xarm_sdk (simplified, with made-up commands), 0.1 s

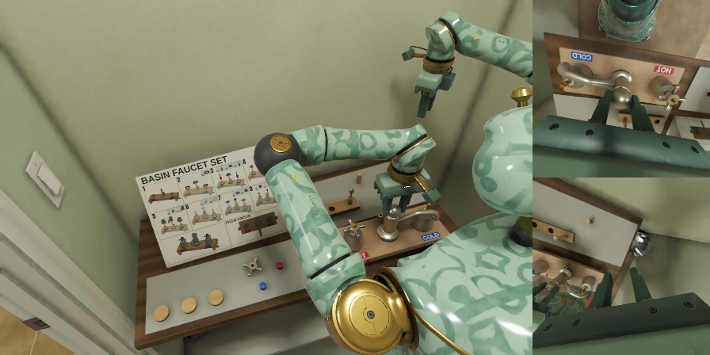R 565 -173 1140, 0 -1 -100, 59 -81 1, 32. L 361 7 1011, 0 0 -100, 6 100 0, 32. Base. Camera -97 381 1675, 71 -9 -70, -23 -97 -10
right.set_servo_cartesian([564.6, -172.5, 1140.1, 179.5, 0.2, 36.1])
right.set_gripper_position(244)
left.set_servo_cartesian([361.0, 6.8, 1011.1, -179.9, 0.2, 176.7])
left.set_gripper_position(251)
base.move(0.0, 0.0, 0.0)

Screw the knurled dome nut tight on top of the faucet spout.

right.set_servo_cartesian([564.9, -172.9, 1139.9, 179.5, 0.2, 36.1])
left.set_servo_cartesian([362.1, 6.0, 1011.8, -179.9, 0.1, 150.2])
left.set_gripper_position(148)
